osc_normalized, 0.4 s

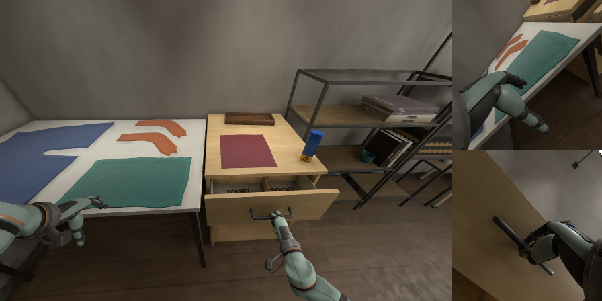R 530 -230 685, 76 0 -64, 64 -1 76, 0, tips 13 35 103, 18 43 104, 2 40 104. L 462 319 851, 0 0 -100, -100 0 0, 81, tips 13 10 103, 18 -89 104, 3 -90 105. Base. Head -5 22. Camera 234 -8 1258, 79 -8 -61, -8 -100 2

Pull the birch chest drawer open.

[-0.197, -0.003, 0.000, 0.000, 0.000, 0.000, 1.00, 0.000, 0.000, 0.000, 0.000, 0.000, 0.000, 0.000, 0.000, 0.000, 0.000, 0.000, 0.000, 0.000, 0.000, 0.000, -1.00, 0.000, 0.000, 0.000, 0.000, 0.000, 0.000, 0.000, 0.000, 0.000, 0.000, 0.000, 0.000, 0.000, 0.000]
